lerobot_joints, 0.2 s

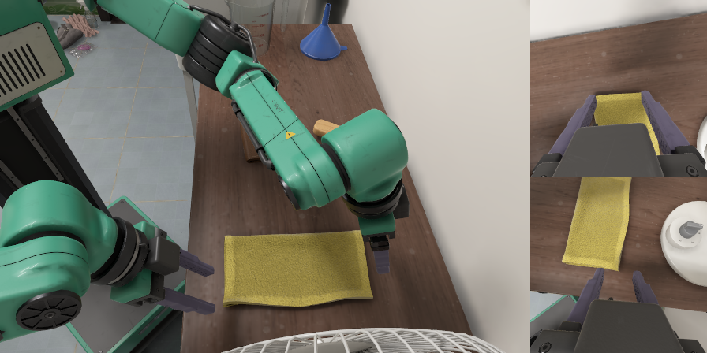R joints 93 29 -105 94 -101 47 -157, 481 51 86, 36 38 -85, 74 -67 1, 42. L joints 59 25 -48 67 34 -94 67, 625 272 90, 25 24 -94, 66 -75 -1, 66. Torso joints 732. Camera 634 -28 566, -37 47 -80, 75 66 4
{"right_j1.pos": 93.1, "right_j2.pos": 29.3, "right_j3.pos": -104.7, "right_j4.pos": 94.1, "right_j5.pos": -101.0, "right_j6.pos": 46.6, "right_j7.pos": -157.3, "right_grip.pos": 52, "left_j1.pos": 59.0, "left_j2.pos": 24.6, "left_j3.pos": -48.4, "left_j4.pos": 67.5, "left_j5.pos": 33.8, "left_j6.pos": -94.4, "left_j7.pos": 67.3, "left_grip.pos": 82, "t1.pos": 732.2}

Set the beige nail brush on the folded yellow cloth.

{"right_j1.pos": 97.3, "right_j2.pos": 37.3, "right_j3.pos": -103.7, "right_j4.pos": 103.7, "right_j5.pos": -99.2, "right_j6.pos": 50.0, "right_j7.pos": -156.8, "right_grip.pos": 52, "left_j1.pos": 53.3, "left_j2.pos": 35.1, "left_j3.pos": -41.4, "left_j4.pos": 79.8, "left_j5.pos": 40.2, "left_j6.pos": -99.8, "left_j7.pos": 59.0, "left_grip.pos": 82, "t1.pos": 732.1}
